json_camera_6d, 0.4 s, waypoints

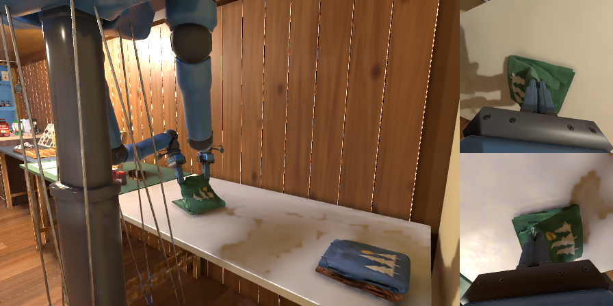R -124 120 1329, -1 98 18, 58 15 -80, 4. L -241 134 1253, 25 96 -10, -54 23 81, 6. Base. Camera 482, 0 -98 -17
{"right": {"position": [-0.124, 0.120, 1.329], "rotation": [0.813, -0.098, 0.574, 0.582, 0.148, -0.799], "gripper": 0.004}, "left": {"position": [-0.241, 0.134, 1.253], "rotation": [-0.801, 0.147, -0.580, -0.544, 0.225, 0.808], "gripper": 0.006}, "base": [0.000, 0.000, 0.000]}

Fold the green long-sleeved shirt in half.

{"right": {"position": [-0.132, 0.123, 1.340], "rotation": [0.813, -0.101, 0.574, 0.582, 0.113, -0.805], "gripper": 0.002}, "left": {"position": [-0.248, 0.137, 1.263], "rotation": [-0.800, 0.145, -0.582, -0.534, 0.267, 0.802], "gripper": 0.007}, "base": [0.000, 0.000, 0.000]}
